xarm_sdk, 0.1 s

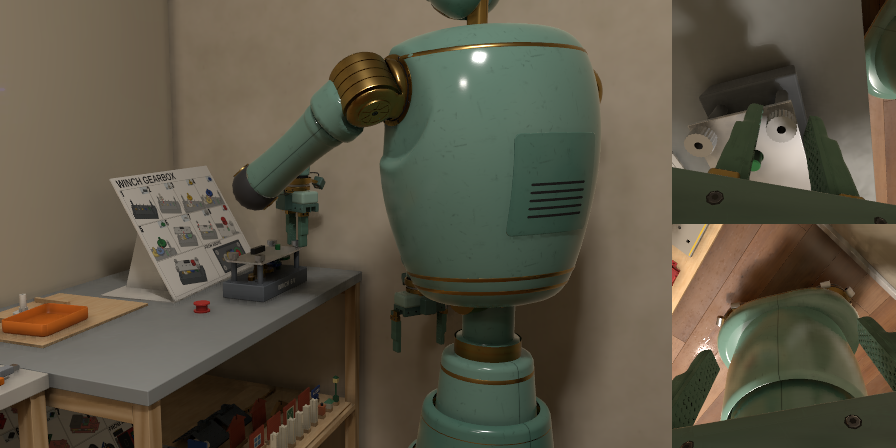R 283 -39 683, 0 0 -100, 0 -100 0, 110. L 500 166 905, 0 0 -100, -98 -19 0, 34. Base. Camera -1011 868 1202, 87 -47 -15, -47 -88 0
right.set_servo_cartesian([282.5, -39.2, 682.7, 180.0, 0.0, 0.0])
right.set_gripper_position(850)
left.set_servo_cartesian([500.3, 165.8, 904.6, -179.9, 0.1, -79.1])
left.set_gripper_position(263)
base.move(0.0, 0.0, 0.0)

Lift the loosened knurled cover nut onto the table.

right.set_servo_cartesian([282.6, -39.2, 682.8, 180.0, 0.0, 0.0])
left.set_servo_cartesian([500.7, 165.9, 904.1, -180.0, 0.1, -78.7])
left.set_gripper_position(0)
base.move(-0.1, 0.0, 0.0)
